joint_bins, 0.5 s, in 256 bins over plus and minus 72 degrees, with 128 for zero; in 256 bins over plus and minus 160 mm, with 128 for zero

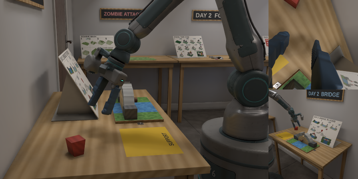R joints 36 13 122 24 17 103, 489 -291 116, 46 -18 -87, 26 -91 32, 59. Torso joints 39. Camera 851 572 385, -51 -83 -23, -85 52 1

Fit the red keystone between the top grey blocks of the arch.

117 139 120 155 136 137 167 128
